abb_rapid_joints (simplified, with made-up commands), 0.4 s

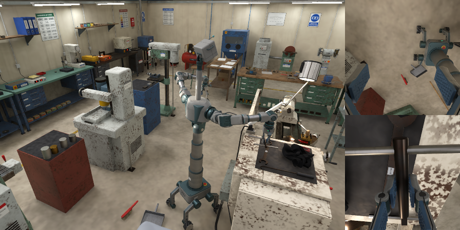R joints 55 132 -54 96 -66 96 -73, 122 -666 497, -1 1 -100, -71 70 1, 18. L joints -19 119 18 109 115 -79 26, 397 423 426, 0 0 -100, 0 -100 0, 96. Torso joints 560. Base. Camera -1191 -1507 1443, 45 77 -46, 86 -51 0
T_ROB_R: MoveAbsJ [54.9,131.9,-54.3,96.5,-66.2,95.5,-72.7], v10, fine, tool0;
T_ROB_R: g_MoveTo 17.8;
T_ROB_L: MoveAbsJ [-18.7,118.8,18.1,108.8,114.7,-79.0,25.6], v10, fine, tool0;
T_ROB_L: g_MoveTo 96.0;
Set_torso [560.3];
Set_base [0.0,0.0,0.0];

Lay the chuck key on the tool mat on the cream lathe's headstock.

T_ROB_R: MoveAbsJ [55.2,135.2,-51.2,103.0,-64.7,96.0,-68.1], v200, fine, tool0;
T_ROB_R: g_MoveTo 0.0;
T_ROB_L: MoveAbsJ [-17.8,115.1,15.8,105.6,113.2,-80.2,20.9], v100, fine, tool0;
Set_base [-3.8,-40.8,3.9];
